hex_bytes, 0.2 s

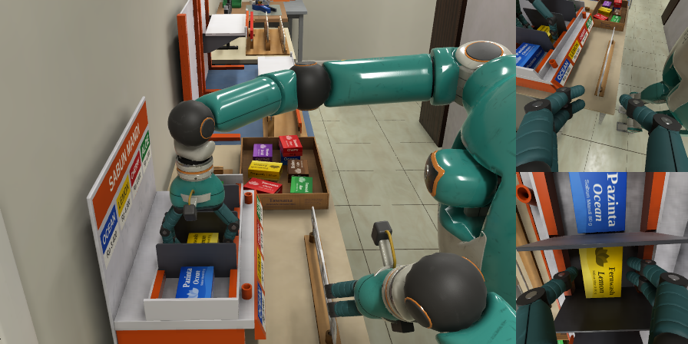R -105 544 749, 1 100 0, -100 1 -1, 70, tips 0 -44 146, 12 43 147, -12 43 147. L 139 480 547, -13 66 74, 98 -1 18, 49, tips 0 34 146, 12 -33 147, -12 -33 147. Base. Camera 683, 0 47 88, 100 1 0

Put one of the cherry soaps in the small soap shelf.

7BE7E96B08008008006DD8008008008008008008008008008008008008008008009AC800800800800800800800800800800800800
